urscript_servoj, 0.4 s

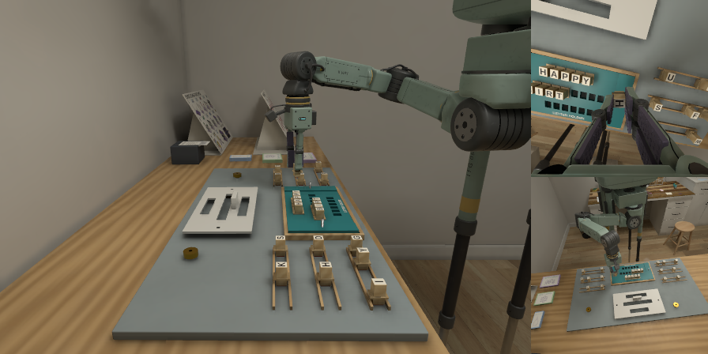R joints 96 99 -77 116 -75 97 22, 564 -253 112, 0 1 -100, 0 -100 -1, 17. Torso joints 616. Base. Camera 811 582 340, -18 -94 -30, -98 19 -2
servoj([1.6836, 1.7341, -1.3372, 2.0295, -1.3131, 1.6975, 0.3821])
rq_move(218)
set_torso([0.616])
set_base([0.000, 0.000, 0.0000])

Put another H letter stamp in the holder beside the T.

servoj([1.6184, 1.7283, -1.3013, 2.1634, -1.2667, 1.7067, -0.2877])
rq_move(228)
